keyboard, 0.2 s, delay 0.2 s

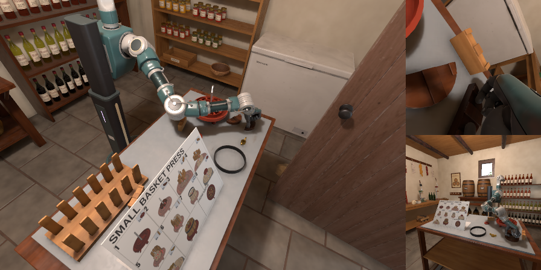R 331 721 792, 28 94 -18, 46 3 89, 20, tips 17 23 106, 17 73 107, 6 44 74, -10 40 65, -21 39 59. Base. Camera 1549, 6 72 69, 100 -8 0

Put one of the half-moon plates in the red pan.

> a1 r11 i2 j3 x3 thumb 0 -6 2 index -1 3 2 middle -1 0 4 ring 0 0 4 little -1 0 3
